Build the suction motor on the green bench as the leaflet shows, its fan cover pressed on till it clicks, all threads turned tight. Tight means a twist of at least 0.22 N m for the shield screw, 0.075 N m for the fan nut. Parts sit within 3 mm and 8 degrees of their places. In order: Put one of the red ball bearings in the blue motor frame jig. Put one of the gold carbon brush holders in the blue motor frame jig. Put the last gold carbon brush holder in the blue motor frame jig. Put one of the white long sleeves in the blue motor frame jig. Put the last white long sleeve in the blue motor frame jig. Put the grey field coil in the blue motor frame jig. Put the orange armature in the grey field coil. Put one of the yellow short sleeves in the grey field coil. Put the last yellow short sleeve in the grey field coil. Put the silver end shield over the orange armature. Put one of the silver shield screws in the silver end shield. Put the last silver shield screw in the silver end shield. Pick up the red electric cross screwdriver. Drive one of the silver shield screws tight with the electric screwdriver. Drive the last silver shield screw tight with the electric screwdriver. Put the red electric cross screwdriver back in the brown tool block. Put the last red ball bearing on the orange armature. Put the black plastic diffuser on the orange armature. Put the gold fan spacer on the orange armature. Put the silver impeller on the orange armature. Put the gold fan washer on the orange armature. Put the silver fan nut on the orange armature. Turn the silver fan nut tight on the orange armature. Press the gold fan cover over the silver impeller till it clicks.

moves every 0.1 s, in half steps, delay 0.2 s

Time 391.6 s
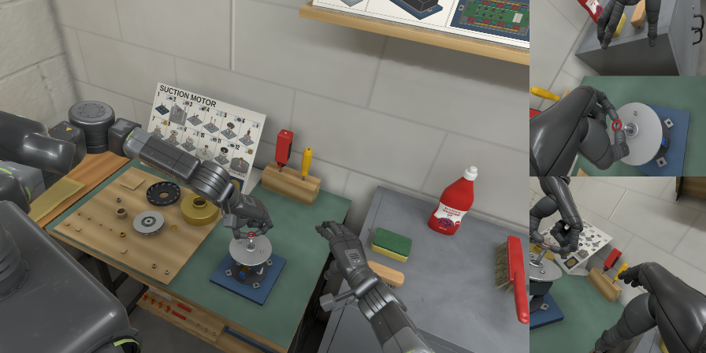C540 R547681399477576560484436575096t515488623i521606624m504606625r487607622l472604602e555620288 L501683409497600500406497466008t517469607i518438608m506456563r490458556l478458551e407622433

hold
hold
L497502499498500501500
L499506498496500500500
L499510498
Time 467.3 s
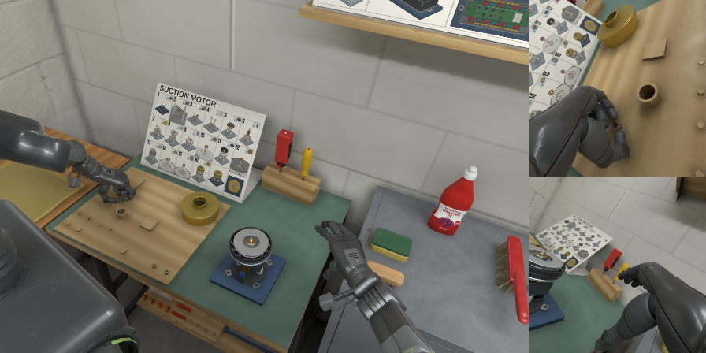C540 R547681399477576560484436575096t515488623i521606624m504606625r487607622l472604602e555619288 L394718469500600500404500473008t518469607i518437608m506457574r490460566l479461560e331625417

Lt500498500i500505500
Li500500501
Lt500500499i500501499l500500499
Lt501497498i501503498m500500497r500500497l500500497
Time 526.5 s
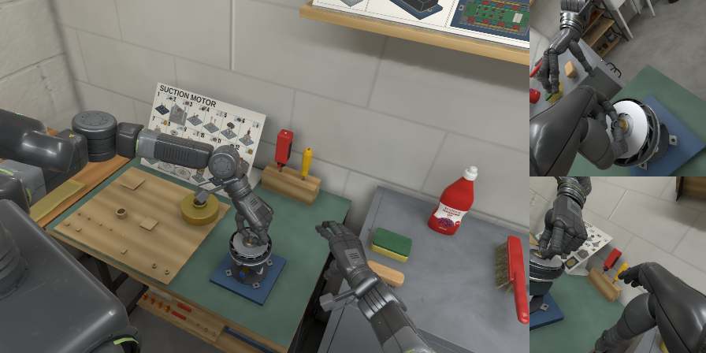C540 R547681399477576560484436575096t515488623i521606624m504606625r487607622l472604602e555619288 L502686409499600500424500565001t518466606i518442608m506457564r490459557l478459552e407628432

L497498495501610497500m500499499r500499499
L495498496500592500500e593488444
L495498498501564502500
L496496500503542501500
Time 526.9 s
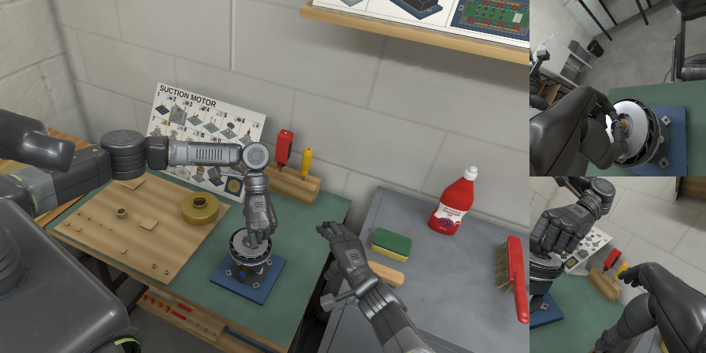C540 R547681399477576560484436575096t515488623i521606624m504606625r487607622l472604602e555619288 L502687409501600499488501599002t518466606i518442608m506455563r490458556l478458551e425633423

L496496500502522499500
hold
hold
hold
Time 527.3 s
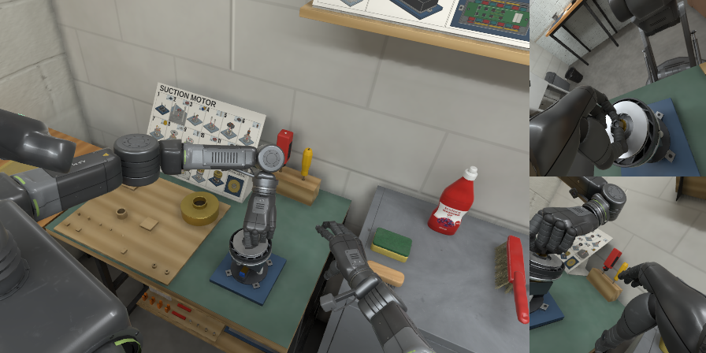C540 R547681399477576560484436575096t515488623i521606624m504606625r487607622l472604602e555619288 L502686408501600499514501599002t518466606i518442608m506455563r490457556l478458551e435631417

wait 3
L496496500
hold
hold
L496496500500496500500t500496498i501505497
L496496500500490500500t500499500i500501500
L496496500500476500500t500501500i500499500
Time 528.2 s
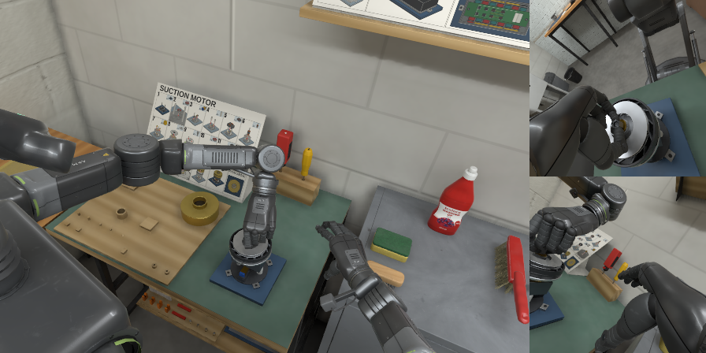C540 R547681399477576560484436575096t515488623i521606624m504606625r487607622l472604602e555619288 L502686408500600500514500599002t517466606i518442608m506455563r490457556l478458551e435631417

L496496502500456500500t501502500i500499500
L496498502500428500500t501503500i500498499e429504546
L497498504500404500500t500503500i499498499
L496498502499394498500t499504500i499494499m500501503r500501502l500501501
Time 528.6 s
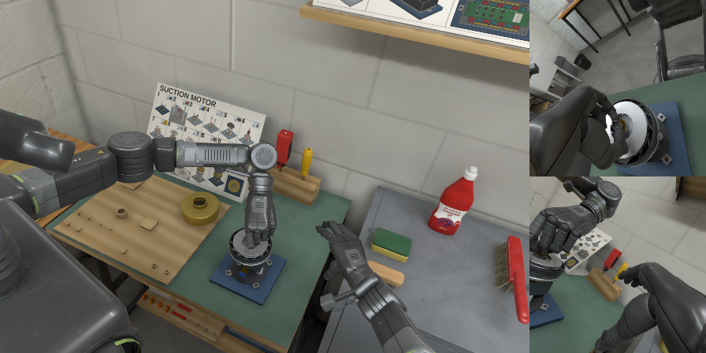C540 R547681399477576560484436575096t515488623i521606624m504606625r487607622l472604602e555619288 L502686409500600500492500600005t517467606i518441608m506455563r490457556l478458551e430632420

L496498502499392498500t500502500m500501506r500503503l500500503e407488542
L496498500499402498500r500502506l500501503e429464532
L497496499499410498500i500499500m500500506r500501504l501502506e455426522
L497498499499418498500i500501500m500500506r500500503e479406512
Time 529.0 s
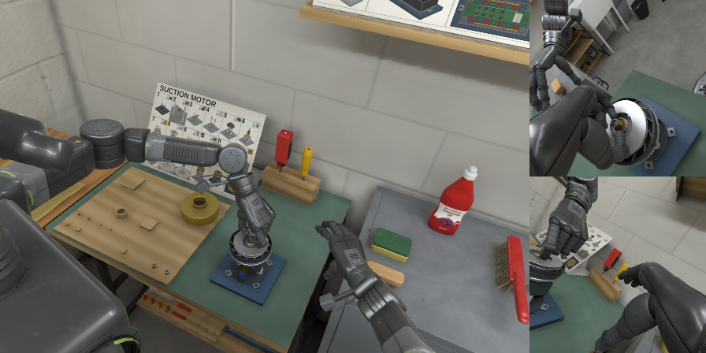C540 R547681399477576560484436575096t515488623i521606624m504606625r487607622l472604602e555619288 L502686410499600500429499570011t517471606i518435607m506456567r490460558l478459553e412631430

L496496500499428498500r500500502l500500503
L496498500499434498500r500500502l500500502
L496498500500436500500m500500501r500500502
L495498498500434500500r500500502
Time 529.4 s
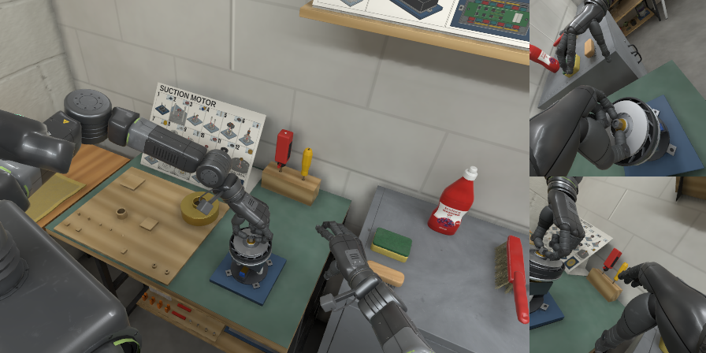C540 R547681398477576560484436575096t515488623i521606624m504606625r487607622l472604602e555619288 L501686410500600500403500523010t518471606i518435607m506456573r490460563l478460558e406616433

L495498498500430500500m500500501r500500502
L497496499499424498500
L497496499500412500500
L497498499500400500500e557512480
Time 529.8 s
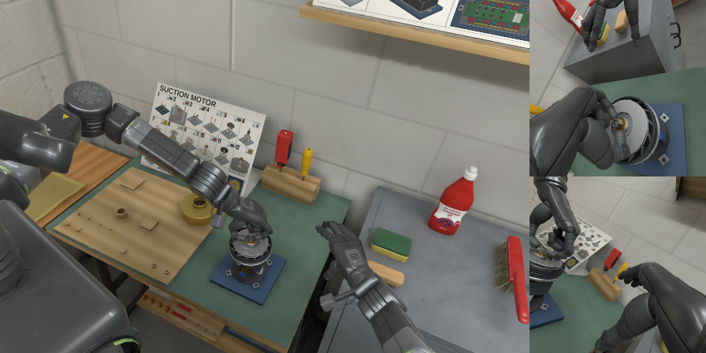C540 R547681399477576560484436575096t515488623i521606624m504606625r487607622l472604602e555619288 L501686410499600500403499477010t518471606i518435607m506456574r490460565l478461559e407610432

L497498499502394499500
L497498499502392499500e583510461
L496498497501394502500
L495498496501402502500
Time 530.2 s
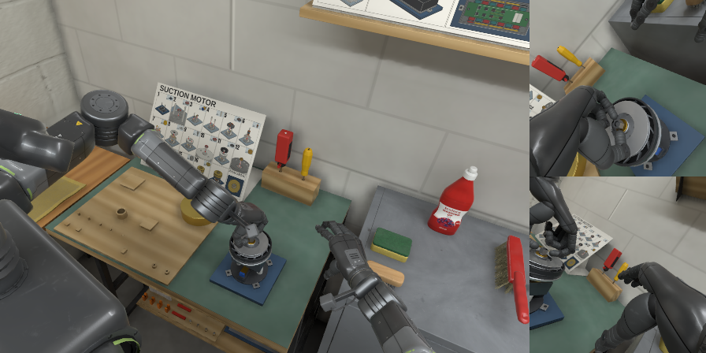C540 R547681399477576560484436575096t515488623i521606624m504606625r487607622l472604602e555619288 L501686410501600500438500421010t518471606i518435607m506456574r490460566l478461559e417613429

L494500497499418503500
L495498498501440502500
L495498498500464500500e528506480
L496498497500482500500
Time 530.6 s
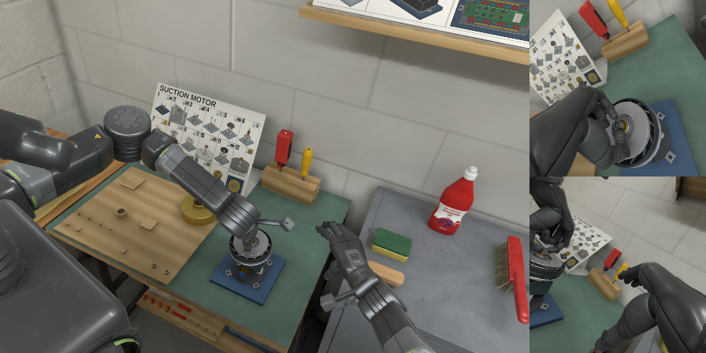C540 R547681399477576560484436575096t515488623i521606624m504606625r487607622l472604602e554619288 L501686409500600500495500400010t518471606i518435607m506456574r490460566l478461559e431617421

hold
hold
hold
L497500499500498500500
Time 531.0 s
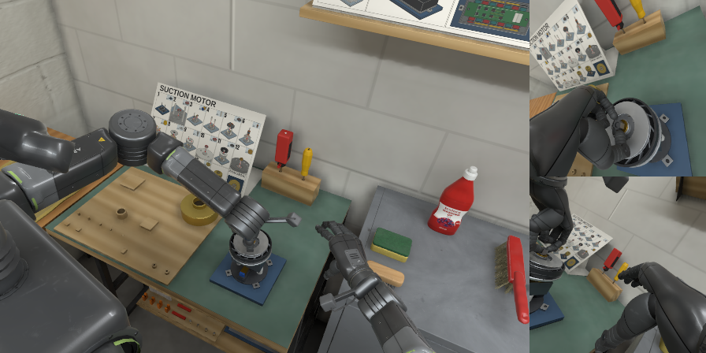C540 R547681399477576560484436575096t515488623i521606624m504606625r487607622l472604602e555619288 L500686409500600500507500400010t518471606i518435607m506456574r490460566l478461559e434618419

hold
L497498499500502500500t500495500i501504500
L497498499500508500500
L496498502500518500500i501505500
L496498502500528500500t500498500i500504500
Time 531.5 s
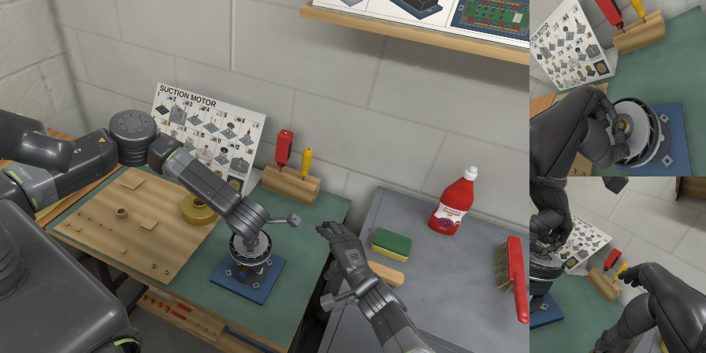C540 R547681399477576560484436575096t515488623i521606624m504606625r487607622l472604602e555619288 L500686409500600500507500400007t518469606i518437607m506456574r490460566l478461559e434618419

L496496502500542500500i500504500
L498496501500560500500t500503500i499500500
L499498503500582500500t500499498i500502498m500500499r500500499e444480535
L499500503499606498500t500495497i501505497m500500497r500500497l501500497
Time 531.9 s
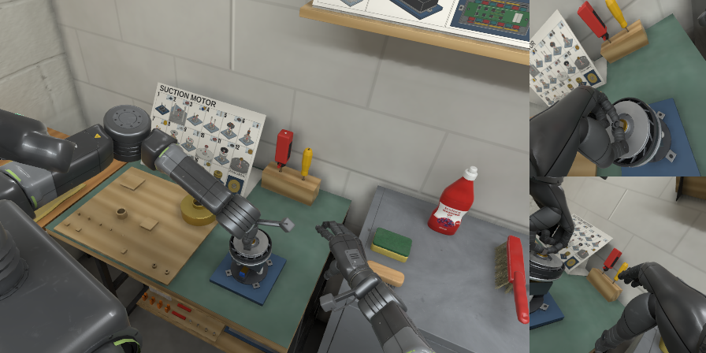C540 R547681399477576560484436575096t515488623i521606624m504606625r487607622l472604602e555619288 L500686409500600500484500401003t518467607i518441608m506456574r490460566l478461559e431617421

L498498501499618498500t500493497i501506497e411478542
L498496501499622498500m500500497r500500497
L501494497499608498500t500493498i501507498m500500497r500500497l501500498
L501498497499588498500t501494498i502508497m500500497l501499498e463478511
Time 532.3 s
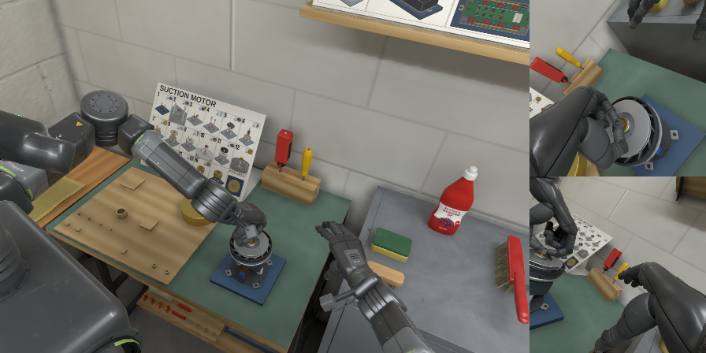C540 R547681399477576560484436575096t515488623i521606624m504606625r487607622l472604602e555619288 L501686410499600500422500437002t518465605i518442607m507456572r490460563l479461557e417614429

L500496496499572498500m500500497r500500497l500500498
L500498496499566498500i501508496m500500497r500499497l500500498
L499498494497564499500m500500497l500500498
L497498495499562498500m500500497r500499498l500499498
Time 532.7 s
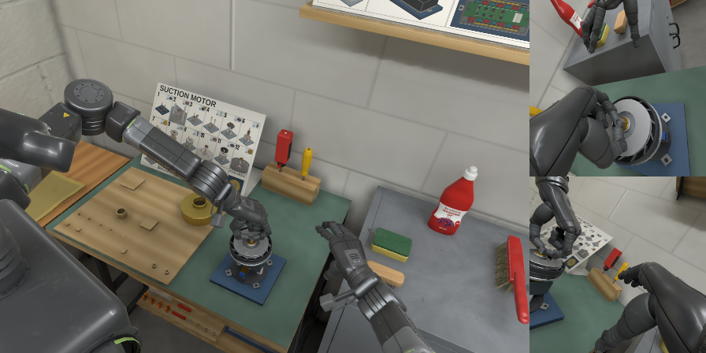C540 R547681399477576560484436575096t515488623i521606624m504606625r487607622l472604602e555619288 L501686410500600501400500491000t517464606i519442608m507456568r490460560l479460554e408609432

L497498495500560500500m500500497e497556506
L496498493500560500500r500499499l500499499e492584507
L498498492498568501500m500499498l500499499e508604498
L496498493498582501500e528610485
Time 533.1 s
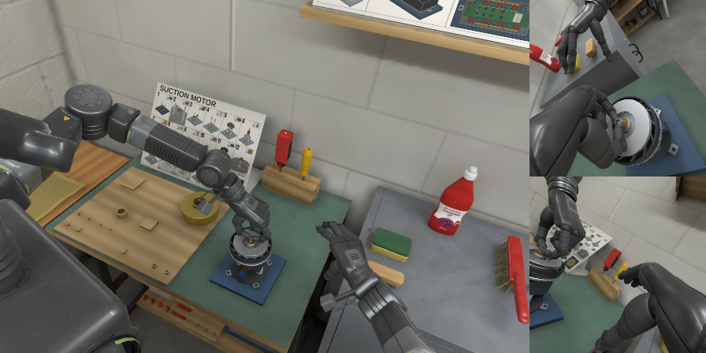C540 R547681399477576560484436575096t515488623i521606624m504606625r487607622l472604602e555619288 L502686410500600501406499533000t517464606i518442608m507456564r490459557l479459552e407613433

L495498491498596501500r499499499e553592471
L493498492498610501500e582552459
L493498492498618501500e608516447
L492498493496608502500e605496442
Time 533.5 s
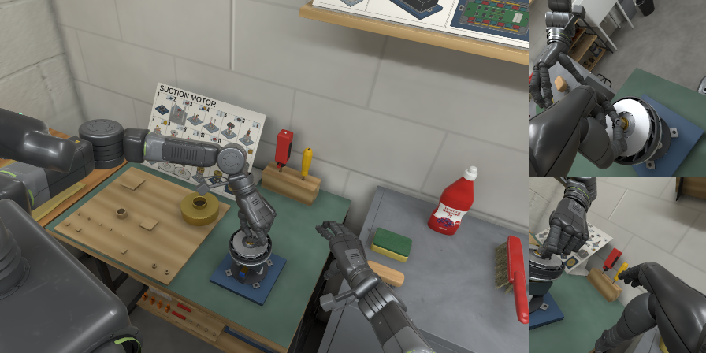C540 R547681399477576560484436575096t515488623i521606624m504606625r487607622l472604602e555619287 L503686410500600501439499579000t517464606i518442608m507455563r490458557l478459551e411632430

L490498494496586502500e589484446
L489498497499560503500e564484458
L488498500501538502500e544490471
L488498500501520502500e525496484
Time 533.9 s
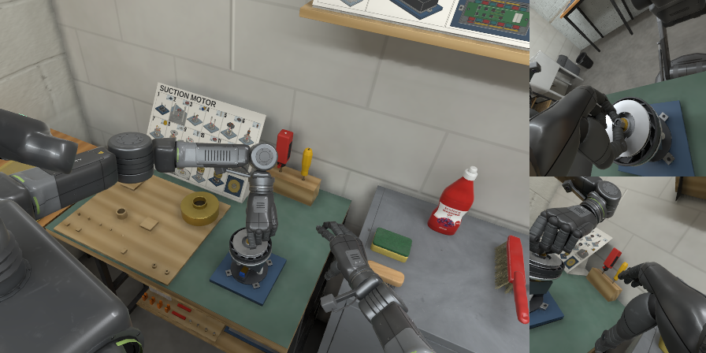C540 R547681398477576560484436575096t515488623i521606624m504606625r487607622l472604602e555619288 L503686409501600500502500600001t517464606i518442608m507455563r490458556l478458551e430633421

hold
L489498501498502501500i502509495r500499499
hold
hold
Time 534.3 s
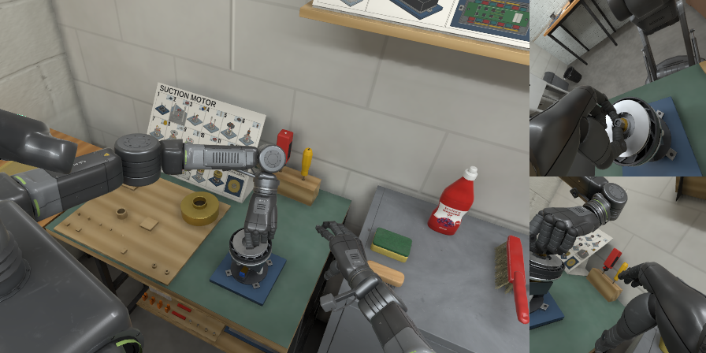C540 R547681399477576560484436575096t515488623i521606624m504606625r487607622l472604602e555619288 L503686408501600501515499599001t516464606i518442608m507455563r490458556l478458551e435631417

L489498501499496503500t501497499i501505497
L489498501499490503500t500499500i500501500
L489498501499474503500t500501500i500499500
L490498503500454500500t501502500i500498500
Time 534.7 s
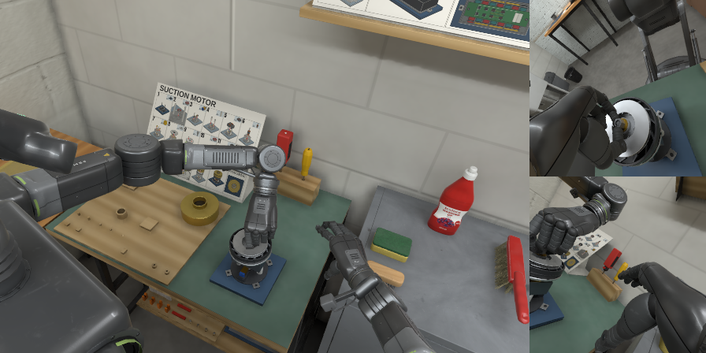C540 R547681399477576560484436575096t515488623i521606624m504606625r487607622l472604602e555619288 L503686408501600500513500599001t516465606i518442608m507455563r490457556l478458551e435631417

L493498504500426500500t501503500i500498499
L495498503500404500500t501503501i500498499e408506553
L496498500497392499500t500505501i499495499m500501504r500502503l500501502
L496496500497392499500t501503500m500502507r500502506l501502505e407486542
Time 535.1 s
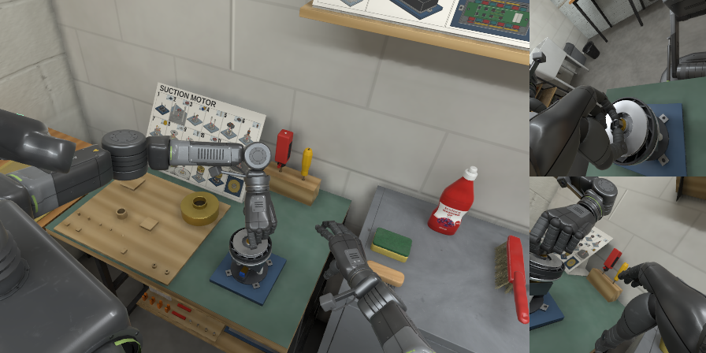C540 R547681399477576560484436575096t515488623i521606624m504606625r487607622l472604602e555619288 L502686409500600501477499597005t516467606i518439608m507455563r490457556l478458551e426633423

L496496497497400499500i500497500m500501508r500501504l500501504e426470532
L496496497497408499500i500501500m500500506r500500503e449450524
L496498497498418496500i500501500m500500505r500500502l500500502
L496498500499424498500
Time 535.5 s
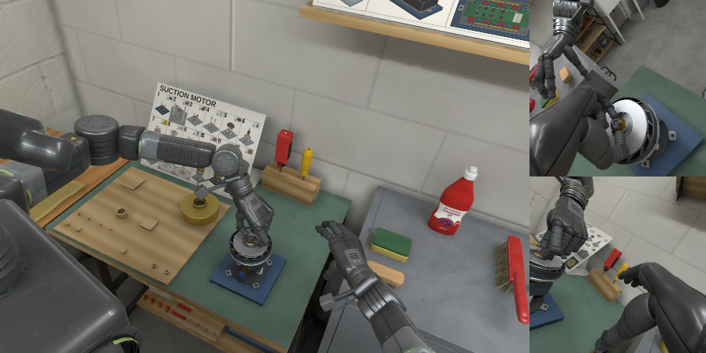C540 R547681399477576560484436575096t515488623i521606624m504606625r487607622l472604602e554619288 L502686410499600501419499559010t517471606i518434608m507457570r490459561l478460555e409630431

L496498500499430498500r500500502e495452503
L495498498498430501500r500500502l500500502
L495498498500426500500r500500502
L497496499500422500500r500500502
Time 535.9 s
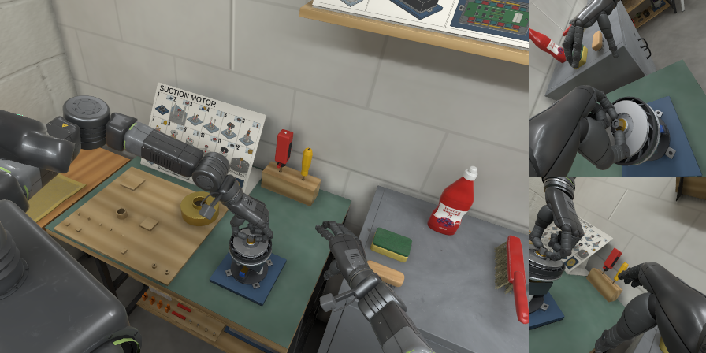C540 R547681399477576560484436575096t515488623i521606624m504606625r487607622l472604602e555619288 L501686410500600500401500511010t517471606i518435608m507457574r490459563l478460557e404620434

L497496499499414498500r500500502l501500501
L497498499499402498500e550514484
L496498500502394499500r500501501
L497498499503392501500l500501501
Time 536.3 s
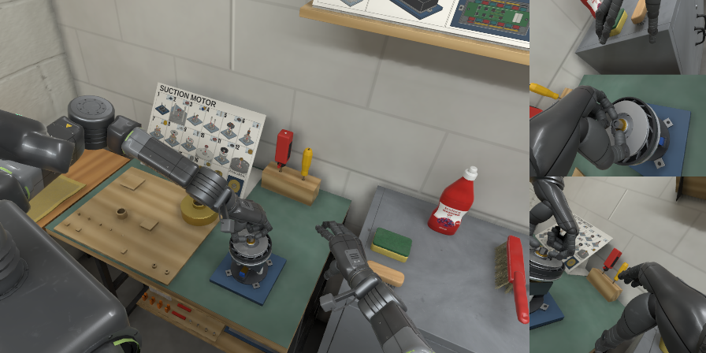C540 R547681399477576560484436575096t515488623i521606624m504606625r487607622l472604602e555619288 L501686410500600499410500457010t517471606i518435608m507457574r490459565l478460559e407619433

L496498497501394502500e585518460
L495498496501396502500
L494498497501408502500
L494498497499428503500e553514464
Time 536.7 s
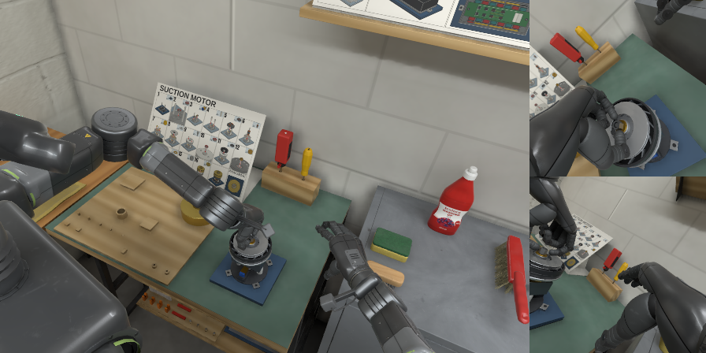C540 R547681399477576560484436575096t515488623i521606624m504606625r487607622l472604602e555619288 L501686410501600500461500408010t517471606i518435608m507457574r490460566l478461560e421622427

L495500498498452501500
L497498499500474500500
L497500499500488500500
L497498499
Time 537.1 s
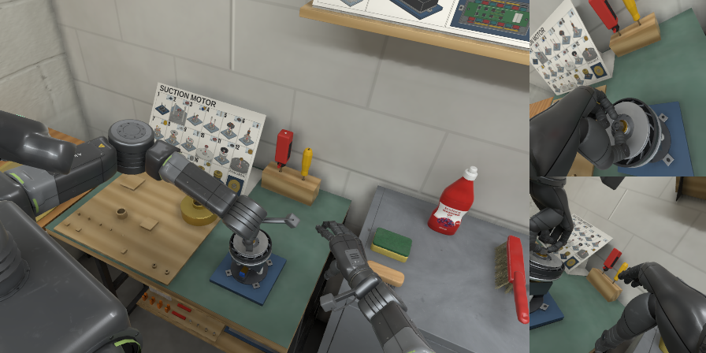C540 R547681399477576560484436575096t515488623i521606624m504606625r487607622l472604602e555619288 L500686409501600500505500400010t517471606i518435608m507457574r490460566l478461560e432625420

hold
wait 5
Rt501500500i500501500 L497498499
Rt520512503i501507497m500504500r500501500
Rt550542495i502517492m500514497r499509497l499502499
